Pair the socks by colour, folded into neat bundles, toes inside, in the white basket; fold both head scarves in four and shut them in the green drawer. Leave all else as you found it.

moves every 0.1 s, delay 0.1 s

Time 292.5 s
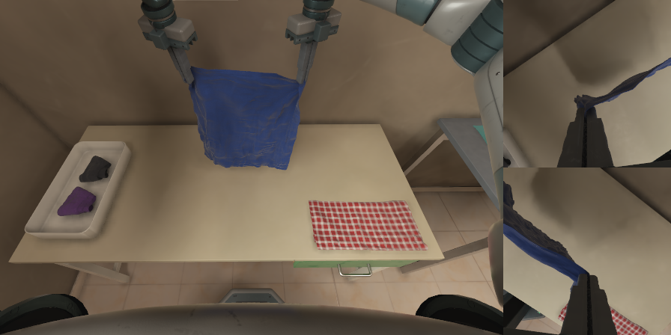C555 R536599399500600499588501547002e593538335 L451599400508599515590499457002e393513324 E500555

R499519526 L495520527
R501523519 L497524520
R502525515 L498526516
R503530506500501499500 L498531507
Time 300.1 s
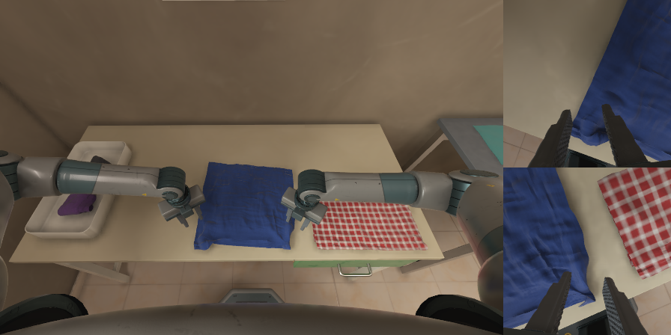C555 R539691321501600500581499442045e619606304 L446691324500600500584500554043e370591306 E500555

R502504518500525500500 L502503523500478500500
R502505518500525500500 L502505524500478500500
R502505518501525500500 L503505524500478500500
R501504518501525500500 L503505524500478500500
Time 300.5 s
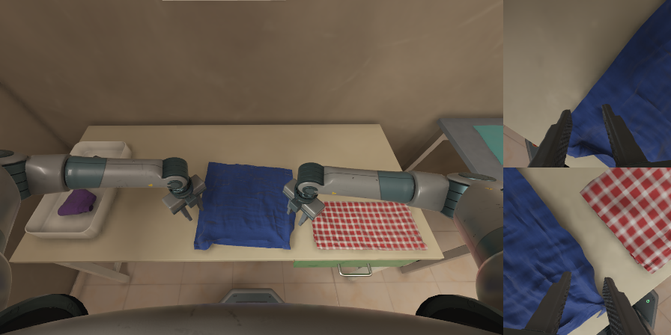C555 R539692327501600500564499423045e618607303 L447692331500600499570500571043e372592307 E500555

R501504518501525500500 L503504524501478500500
R501505518501525501500 L502504523501478500500
R502505519501525500500 L503505524501478500500
R502505519501525500500 L503505524500478500500
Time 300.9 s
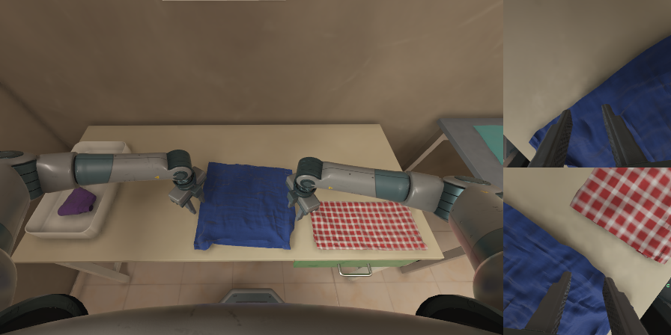C555 R540693333501600500540499409045e617610302 L447693339500600499551500586043e374595308 E500555

R502504519500525500500 L502505525500478500500
R501505518500525500500 L502504524500478500500
R501504518501525500500 L503505524501478500500
R501504517501524500500 L502504522501479500500
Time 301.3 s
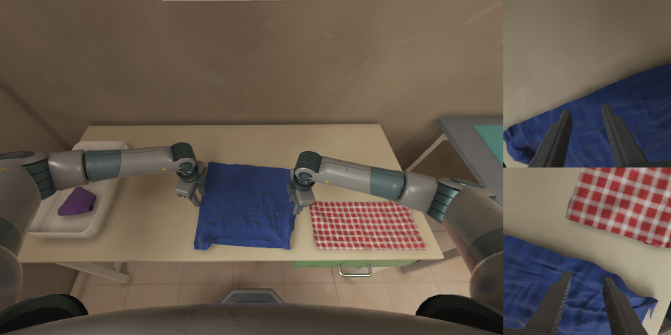C555 R540696340501600499510499400045e614612302 L448695348500600499525501597043e378597310 E500555

R501503512501517500500 L502503516501485500500
R501501506
hold
hold
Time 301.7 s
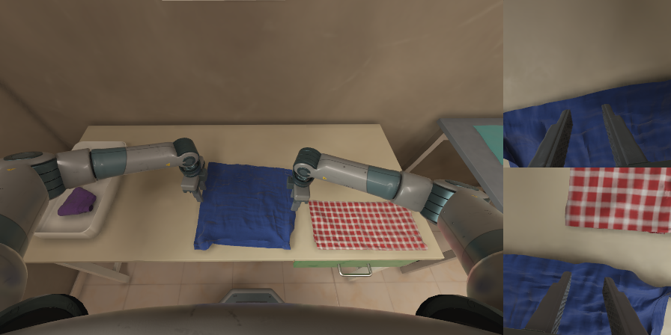C555 R540697344501600500491500400045e612614302 L449697353500600500509500600043e381599311 E500555

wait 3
R499499500 L499499500
hold
hold
R499499499 L499499499
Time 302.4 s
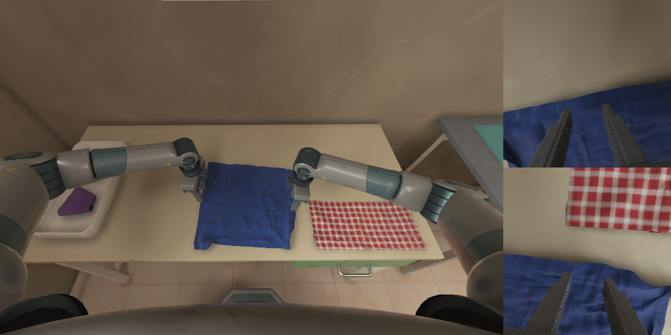C555 R540697344501600500491500400045e612614302 L449697353500600500509500600043e381599311 E500555

hold
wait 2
R500509498 L500508499
R501518498 L500517500
R501525497500501501500 L500525500
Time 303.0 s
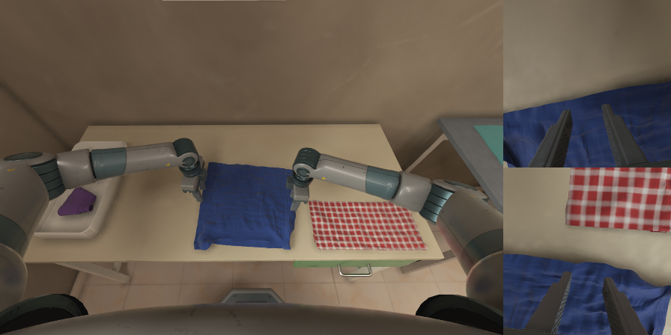C555 R540697344501600500491500400045e612614302 L448697353500600500509500600043e381599311 E500555

R501527497 L500527500
R501528497 L499528499
R502527497 L500526500
R501519498 L499519499
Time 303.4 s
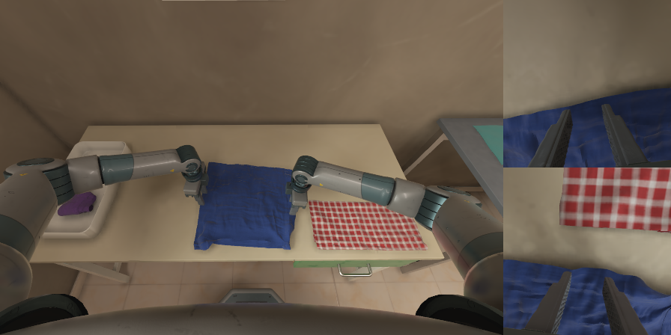C555 R540707343500600500490500400045e610617300 L448707354500600500509500600043e384603310 E500555

hold
R500503499
hold
L500499499500500501500
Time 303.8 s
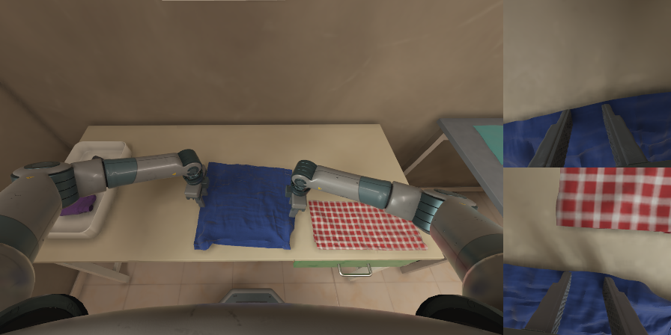C555 R541711343500600500490500400045e609619299 L448711354500600500509500600043e385606309 E500555

hold
hold
hold
L501500499
R500500499 L501501499
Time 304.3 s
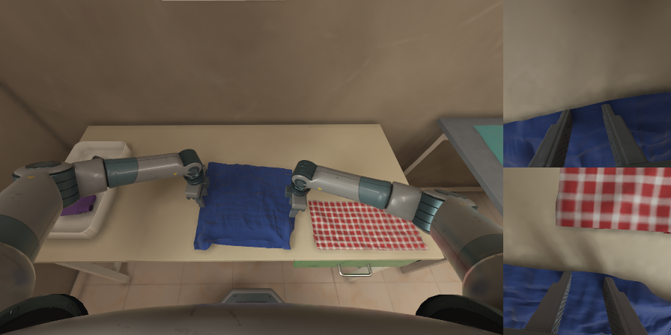C555 R541711343500600500490500400045e609619299 L448711354500600500509500600043e386606310 E500555

R500501499 L500502499
L500502499
R500501499 L500503499
L500503499
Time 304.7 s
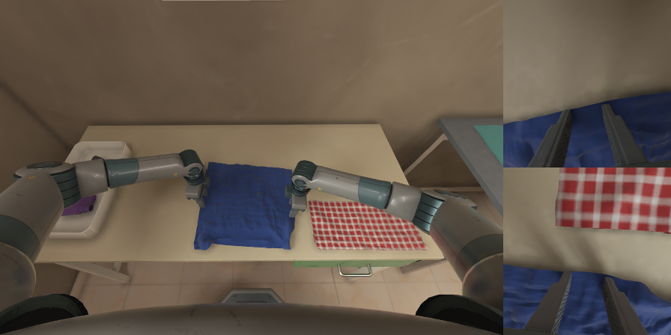C555 R541711343500600500490500400045e609619299 L448711354500600500509500600043e386606310 E500555

R500501499500500500497 L500503499
R500501499500500500509 L500502499
R500501499500500500493 L500502499500500500492
R500501499500500500490
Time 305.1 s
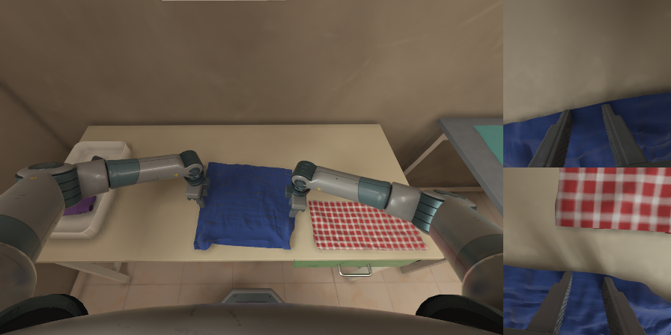C555 R541712343500600500490500400044e609620299 L448712354500600500509500600043e387606310 E500555

hold
hold
R500501499500500500494 L499502499500500500493
hold
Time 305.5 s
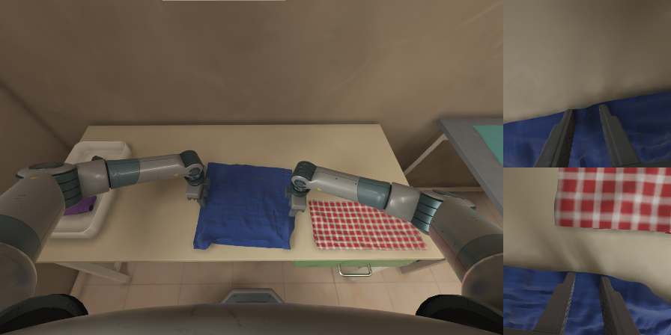C555 R541712343500600500490500400034e609620299 L448712354500600500509500600035e387607310 E500555

R500501499
hold
R500501499500500500492 L499502498500500500492
hold
R500502499
